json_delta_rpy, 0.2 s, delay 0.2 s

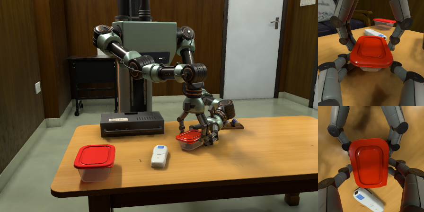R 661 -69 49, 0 0 -100, 93 36 0, 80, tips 0 -51 146, 12 46 147, -12 46 147. L 645 -35 22, 35 -88 -31, -93 -37 0, 71, tips 0 45 145, 12 -43 147, -12 -43 147. Base. Camera 1532 -638 420, -87 43 -24, 44 90 0

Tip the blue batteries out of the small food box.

{"right": {"grip": 0.52}, "left": {"grip": 0.44, "thumb": {"thumb_x": 0.0, "thumb_y": -3.9, "thumb_z": 0.0}, "index": {"index_x": 0.0, "index_y": 2.5, "index_z": 0.1}, "middle": {"middle_x": 0.0, "middle_y": 4.1, "middle_z": 0.0}}}
